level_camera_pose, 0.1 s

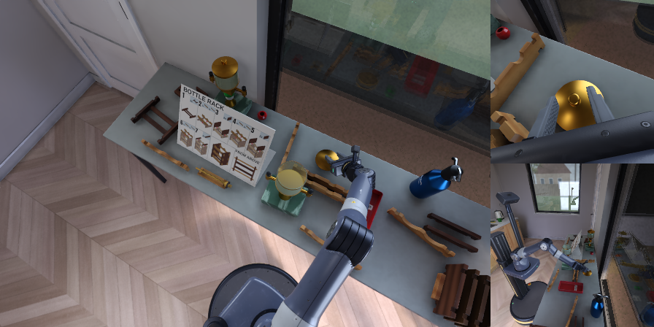R 335 1053 458, -22 67 71, 95 1 30, 44. Base. Camera 1934, -4 92 38, 100 4 0
R584763365478567571595501530044 B500500500

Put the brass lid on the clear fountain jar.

R583766365
